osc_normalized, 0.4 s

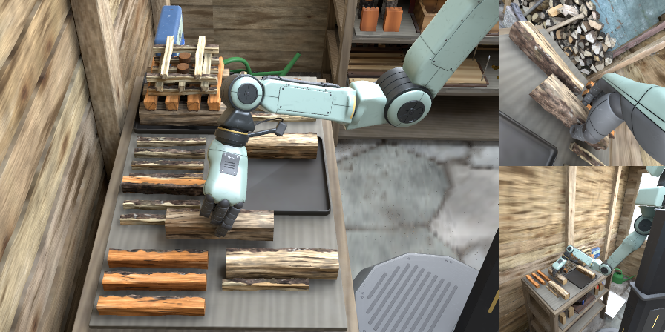R 395 509 75, 21 15 -96, -58 81 0, 27, tips 20 23 148, 20 85 150, 8 52 81, -13 49 73. Base. Camera -137 1154 1015, 42 -59 -69, -81 -59 1

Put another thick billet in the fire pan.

[0.042, -0.493, 0.203, -0.003, 0.005, 0.013, 0.79, 0.000, 0.000, 0.000, 0.000, 0.000, 0.000, 0.000, 0.000, -0.017, 0.000, 0.005, -0.018, 0.000, 0.000, 0.000]
